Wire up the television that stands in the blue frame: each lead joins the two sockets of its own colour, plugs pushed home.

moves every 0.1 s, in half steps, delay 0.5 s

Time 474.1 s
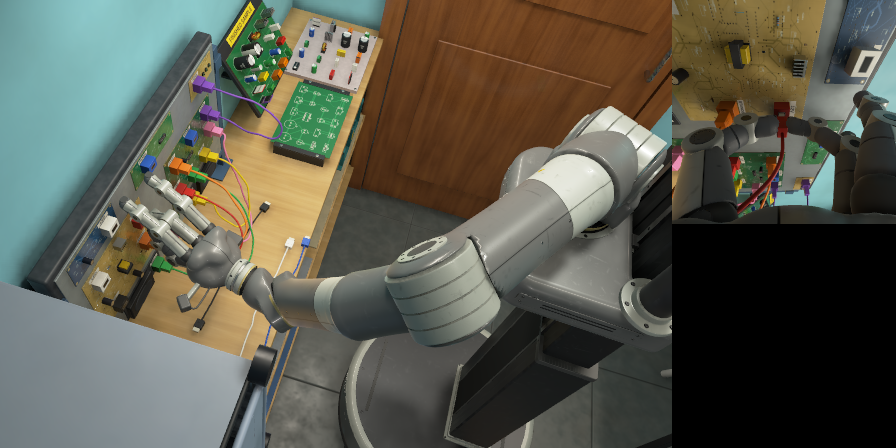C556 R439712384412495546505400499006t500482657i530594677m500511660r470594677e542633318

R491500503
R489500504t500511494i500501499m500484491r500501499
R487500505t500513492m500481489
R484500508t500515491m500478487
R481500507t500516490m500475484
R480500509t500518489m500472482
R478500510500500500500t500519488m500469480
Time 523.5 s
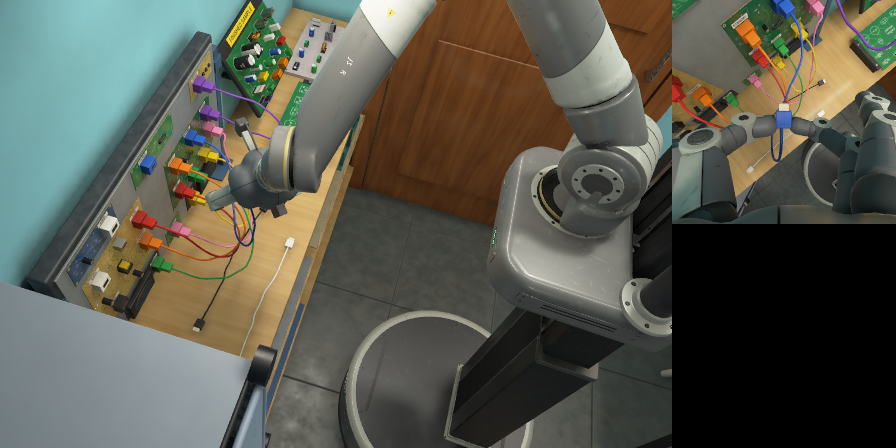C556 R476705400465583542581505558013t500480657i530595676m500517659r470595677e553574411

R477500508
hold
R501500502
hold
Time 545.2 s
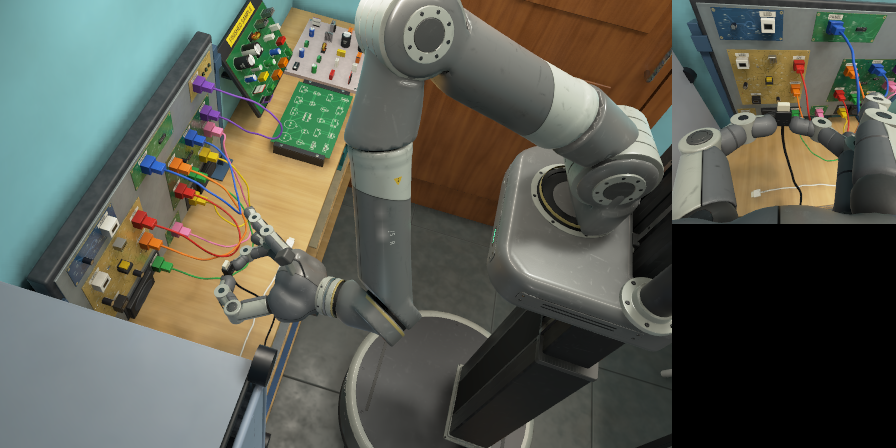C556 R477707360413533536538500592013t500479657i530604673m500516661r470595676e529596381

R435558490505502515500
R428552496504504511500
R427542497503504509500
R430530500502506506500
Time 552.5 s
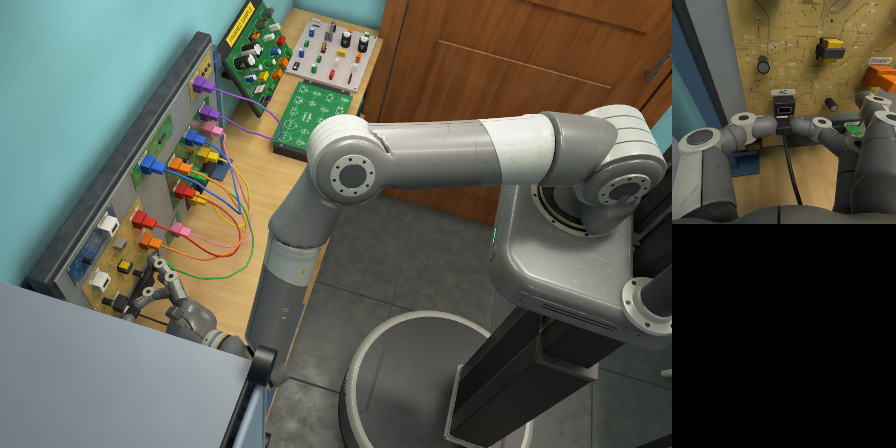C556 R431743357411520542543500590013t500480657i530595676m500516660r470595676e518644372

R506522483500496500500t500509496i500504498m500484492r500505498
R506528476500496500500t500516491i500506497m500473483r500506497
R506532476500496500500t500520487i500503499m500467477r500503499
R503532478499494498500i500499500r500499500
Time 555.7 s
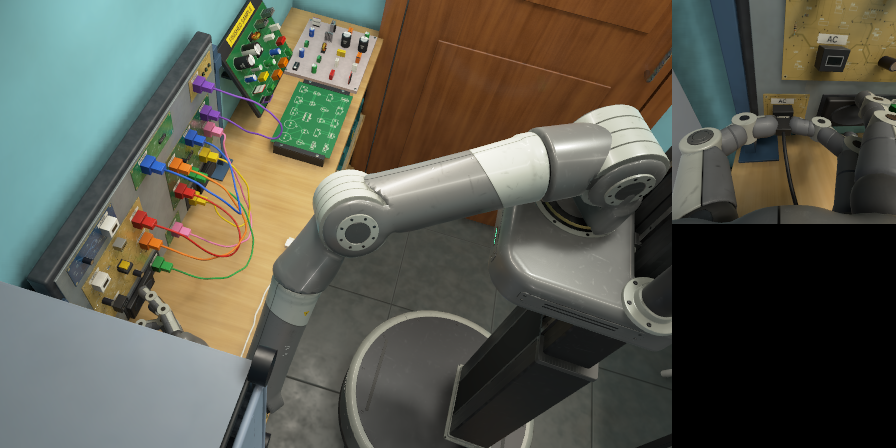C556 R427758347408517537537499593011t500481656i530595676m500515660r470596676e521662362

R465500510
R464500511
R461500514
hold
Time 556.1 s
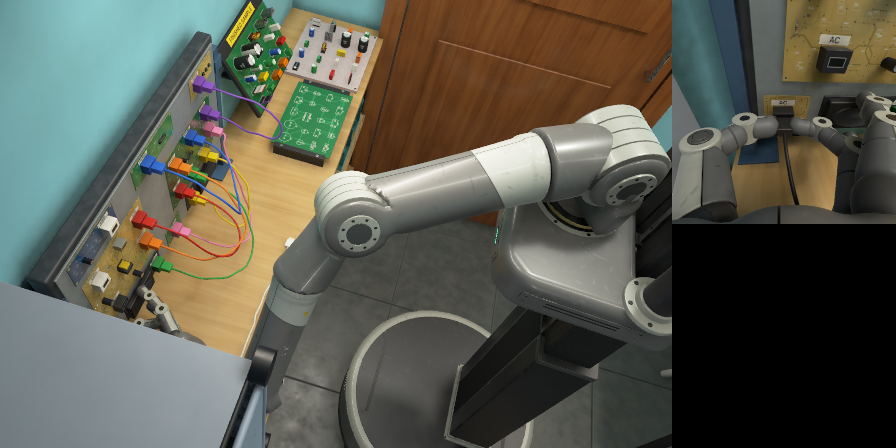C556 R426758347409517537537498593011t500482655i530596676m500516659r470595676e522663362

R465500515
R483498511
R500498506
R499500504
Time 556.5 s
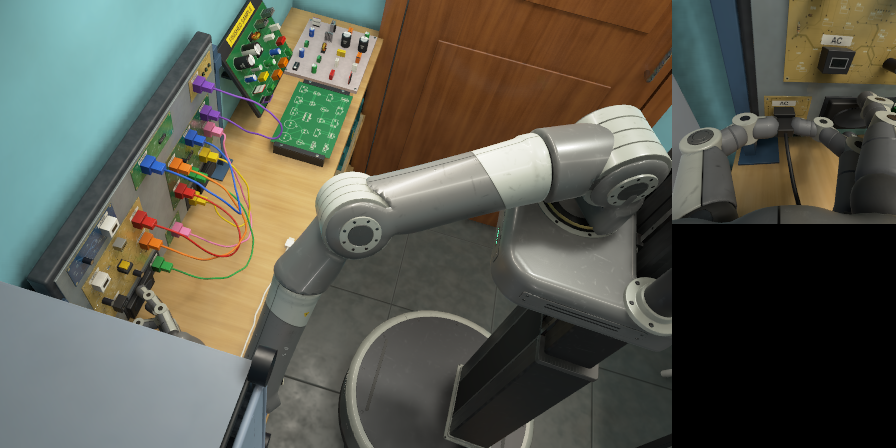C556 R426758347409517537537498593012t500482654i530597675m500517659r470595676e522663362

R497500503
hold
hold
R491500505501504504500
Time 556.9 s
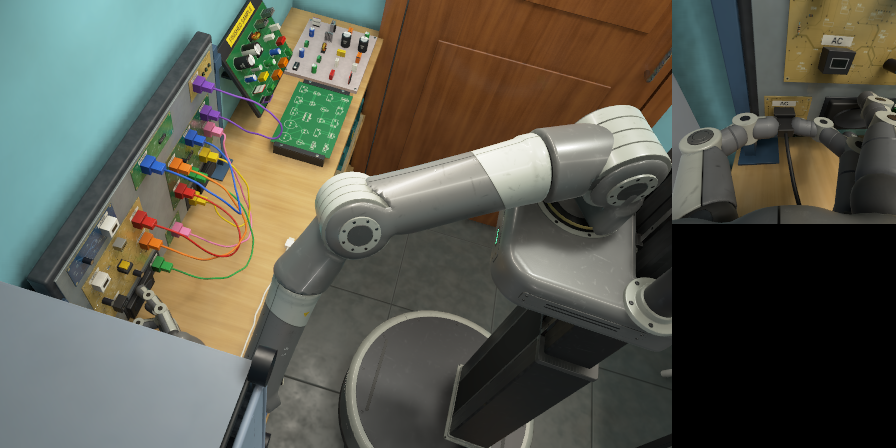C556 R426758347408517536536498593012t500482655i530597675m500517659r470595676e522663362

R487500505504506505500
R485500506
R483500506
R479500508
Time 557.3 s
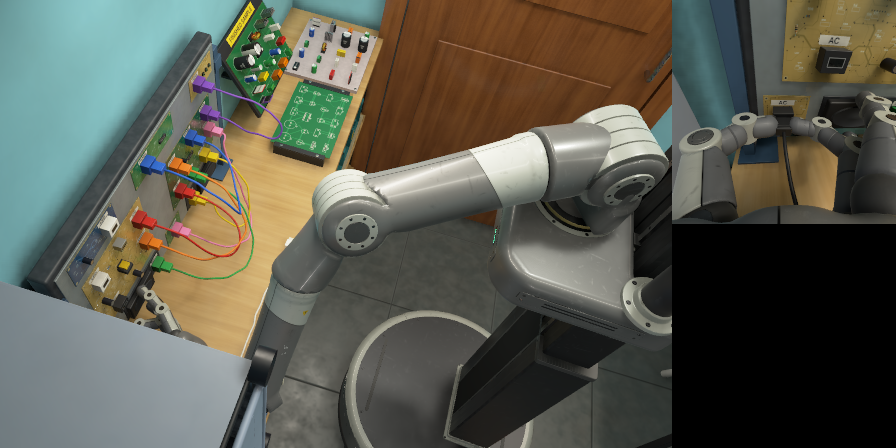C556 R426758347408517536537498593011t500481656i530596676m500516659r470595676e521662363

R476500509
R474500510
R469500509
R467500510
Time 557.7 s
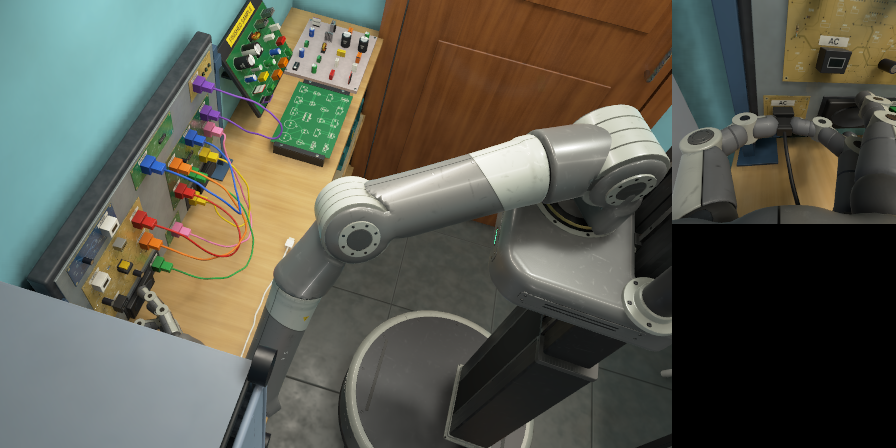C556 R426758347409514538538497592011t500481656i530595676m500516659r470595676e522664361

R464500513
R462500514
R461500514
R461500516
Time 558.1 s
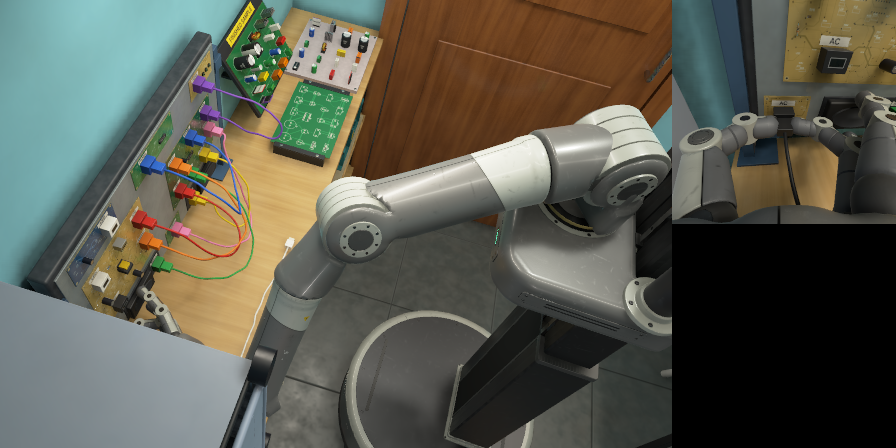C556 R426758347409514538538497592012t500482655i530595676m500517659r470595676e522665361

R465498515
R481498511
R498498507
R499498504
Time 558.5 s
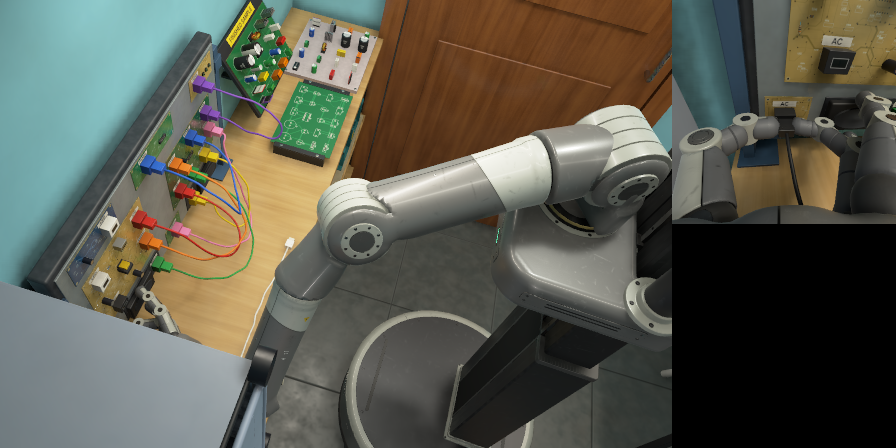C556 R425758347409514538538497592012t500483654i530596676m500518658r470595676e523665361

R495500504
hold
hold
R498502501500500500500
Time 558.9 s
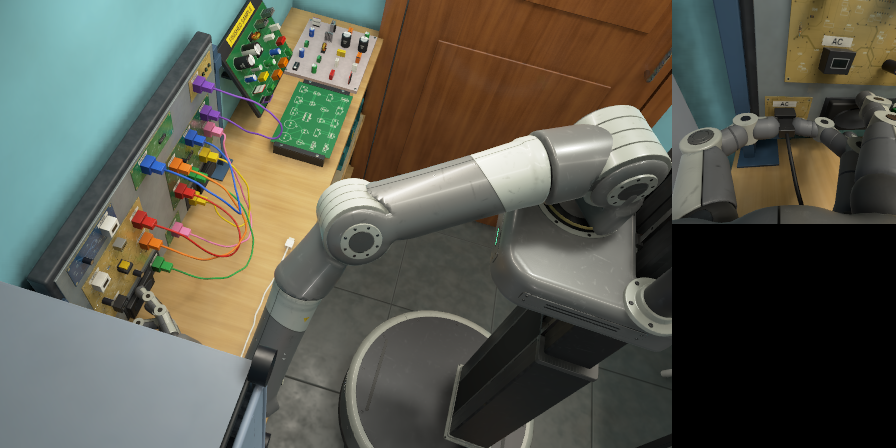C556 R425758347409514538538497592012t500483654i530596676m500518658r470595676e522665361

hold
hold
hold
R500500500500500500500
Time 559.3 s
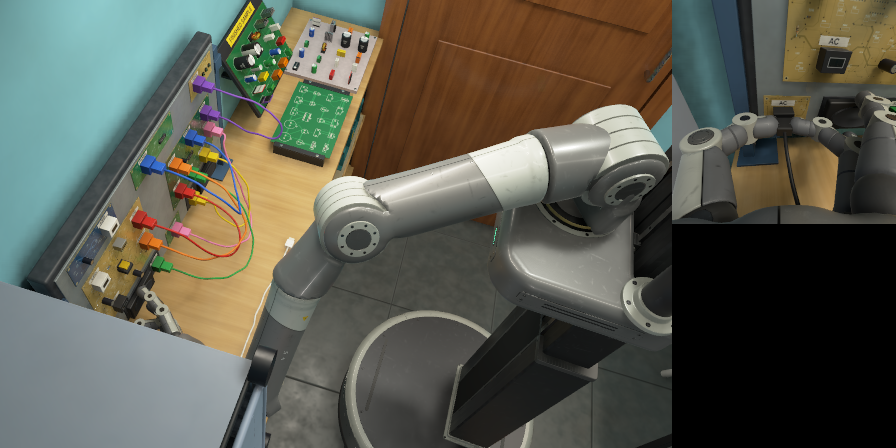C556 R426758347409514538538497592011t500482656i530595676m500516659r470595676e522664361

hold
hold
hold
R500500500500500500500t500520487i500499500
hold
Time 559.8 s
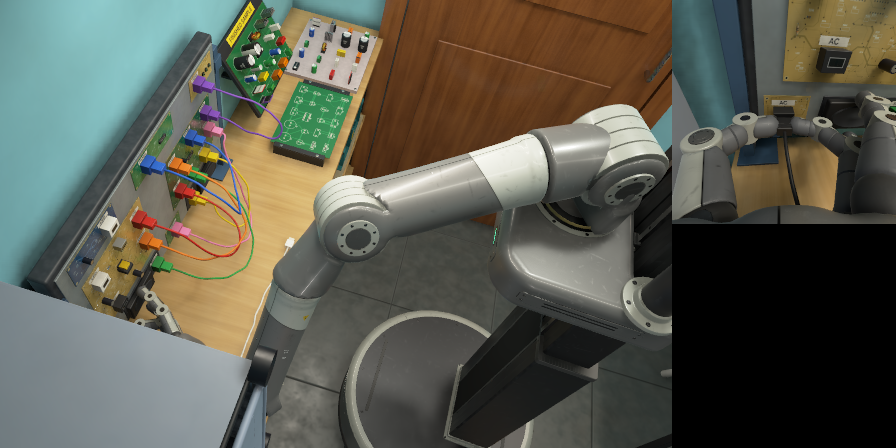C556 R426758347408514538538497593011t500482656i530595676m500516659r470595676e522664361

hold
hold
Rt500516490m500472483
Rt500506497m500488495
Rt500499500m500499500
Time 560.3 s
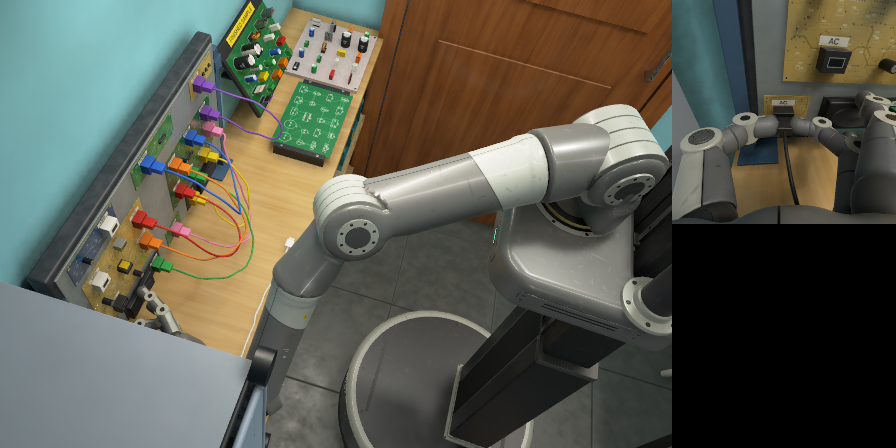C556 R427758347408514537537497593011t500482657i530595676m500516660r470595676e522664362

Rt500498500m500501500
Rt500497500m500502500
Rt500496500m500503500
Rt500490501i500513493m500508499r500513493
Rt500493500i500517491m500509499r500520489
Rt500495501i500521488m500506500
Ri500518488m500502500r500514490
Ri500513491r500512491
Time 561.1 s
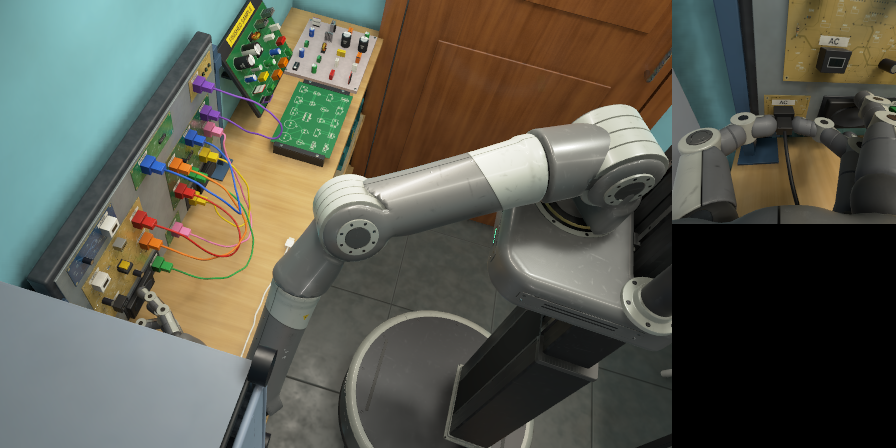C556 R427758347408514537537497593016t500479657i530594676m500519660r470595676e522664362

R506494500500504500500i500508493m500499500r500510492
R514486497i500505496
R527480492
R539476490
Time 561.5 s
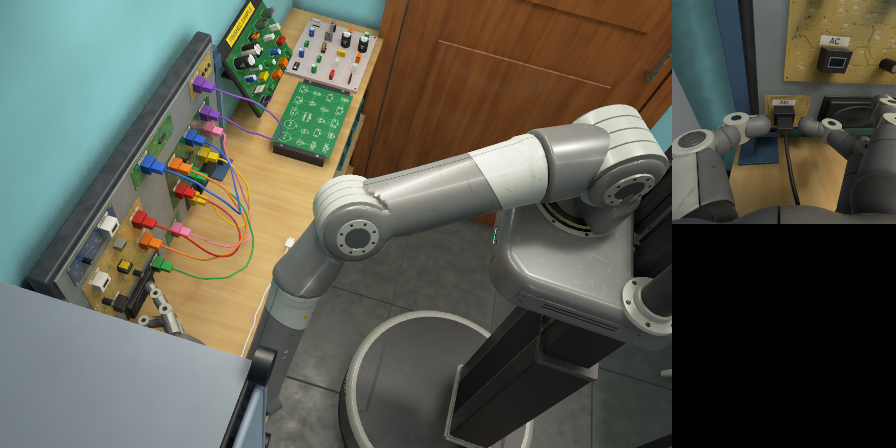C556 R427758347408514537537497593031t500472657i530610668m500527660r470611667e522664362

R554472491497502497500r500501499
R564472496491502493500
R572470499487504488500
R574470505486504484500
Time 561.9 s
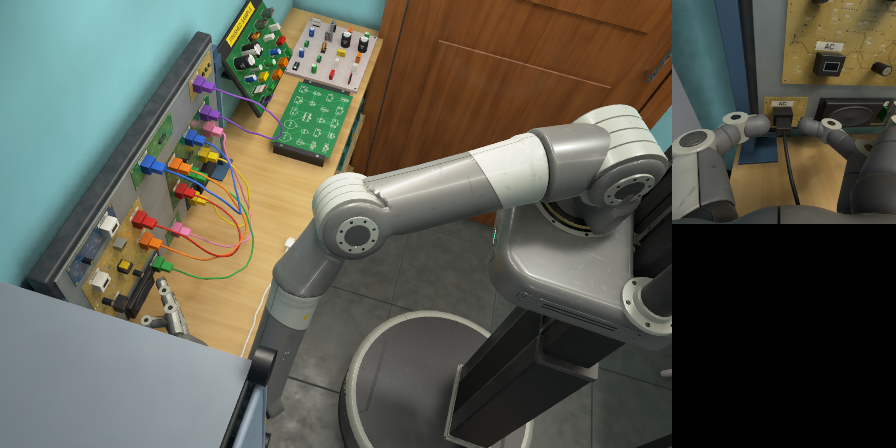C556 R429756346409514539539497592031t500471658i530624657m500526660r470624658e522662361

R568472505486504480500
R559476510486506473500
R550476516484510463500e500424559
R544476522484514450500e506420574
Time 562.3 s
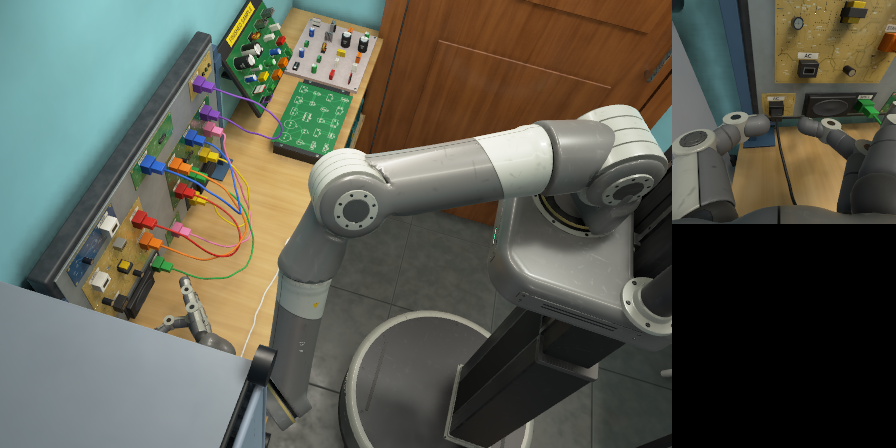C556 R442750345410520539539500592031t500471658i530625657m500526660r470624657e520652364

R541476525481518441500e514418584
R539476524479522435500e518430591
R538478522476528434500e518456583
R537480520475532437500e515478571
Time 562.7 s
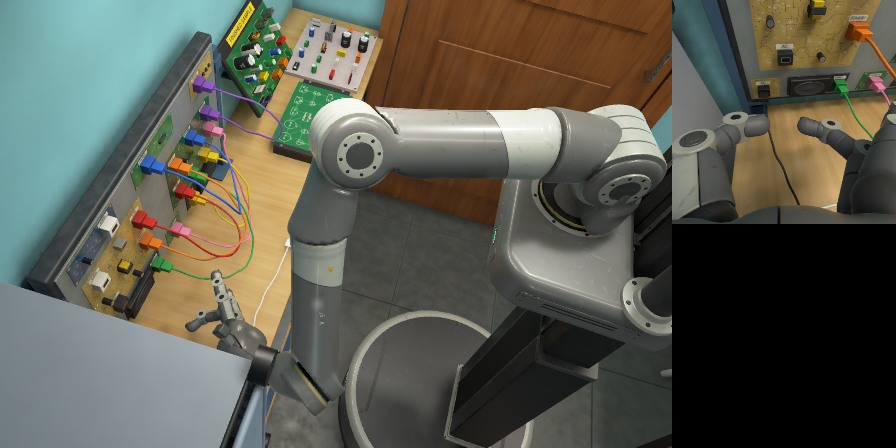C556 R457745346417541538543503590031t500471658i530625657m500526660r470625657e518635372

R539486513476536447500e510494552
R539490507478538457500e504506535
R547502500483546466500e500512517
R556512495489556474500e496514501
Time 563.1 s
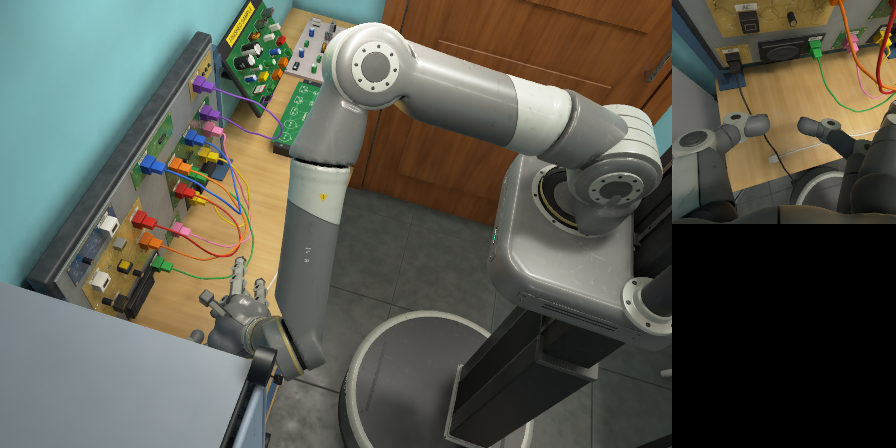C556 R467740352449576540555494583031t500471658i530625657m500526660r470625657e521619389

R564524489490570478500e496518501
R572534487489580481500e498520511
R572542488487588483500e501520525
R566546489488594485500e504524541
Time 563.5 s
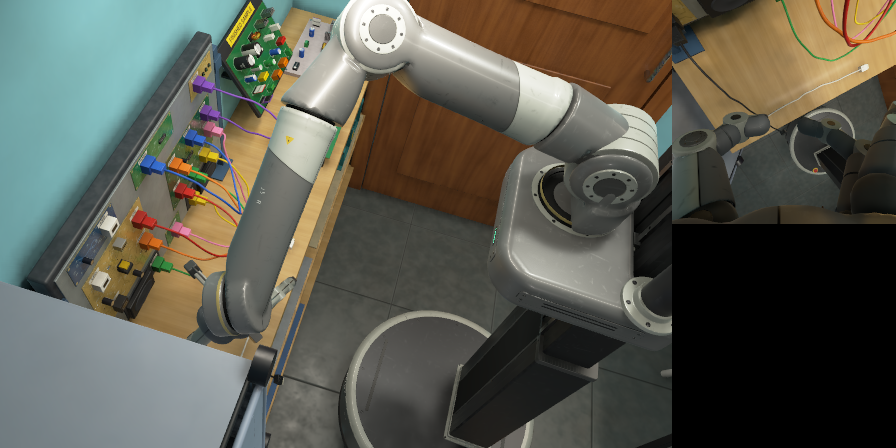C556 R477738355491594533573483567031t500471658i530625657m500526660r470625657e523616401

R553550489490592489500e507526549
R542552491492588495500e510524550
R523552494496580499500e509514537
R509552497499574504500e505508519
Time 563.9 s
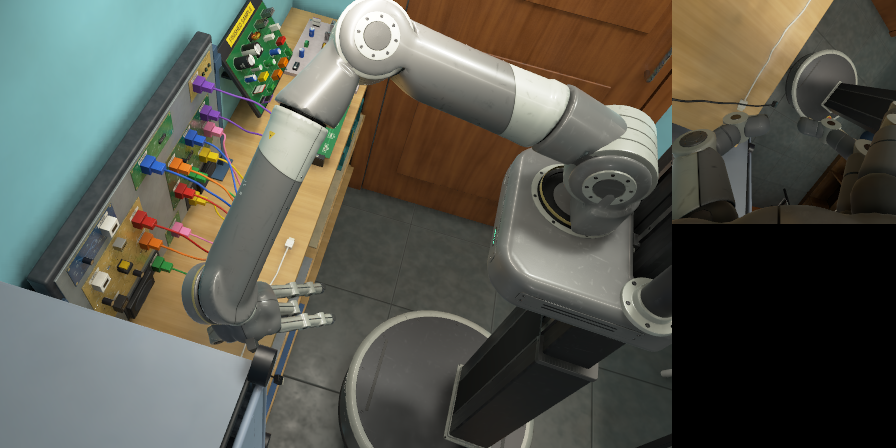C556 R490743352518595524593475529031t500471658i530625657m500526660r470625657e523619403

R498556494509572512500
R497560491516572515500
R496558489521568516500
R493556488524562514500
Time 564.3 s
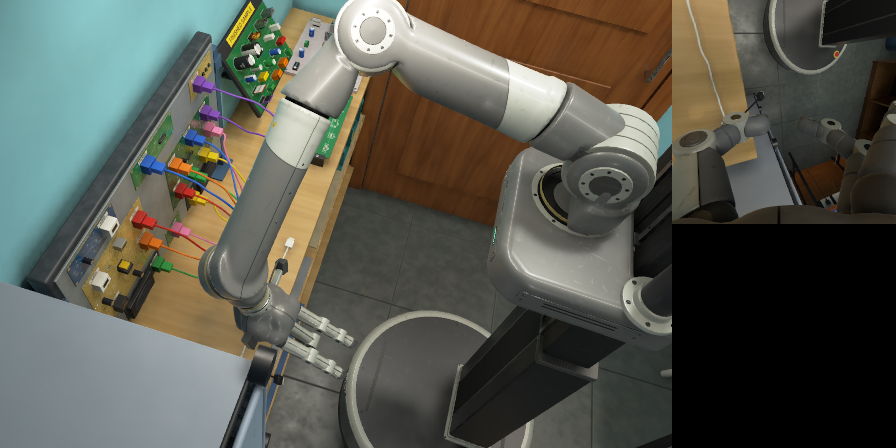C556 R504755349533594495585468458031t500471658i530625657m500526660r470625657e524624412

R493554488526556512500
R494552489527550509500
R495546493521542505500
R498538494514530503500
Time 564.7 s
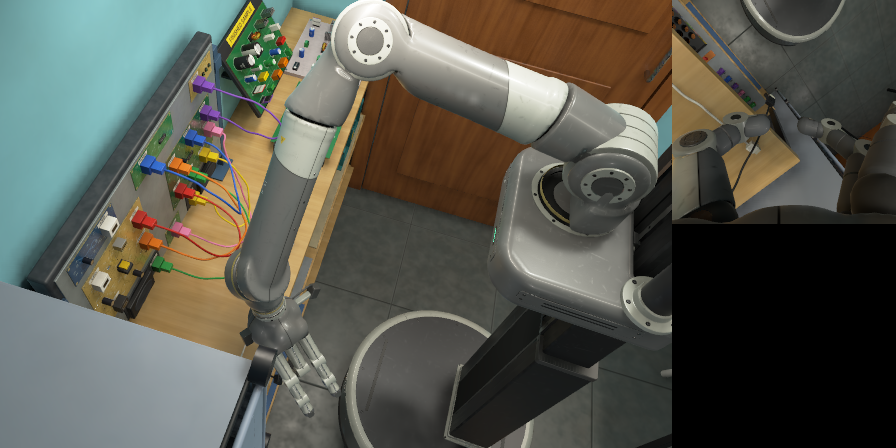C556 R504766347521597488556478421031t500471658i530625657m500526660r470625657e523622408

R499532498507520502500
R500526500503514501500
R500520500500508500500
R500514500500506500500
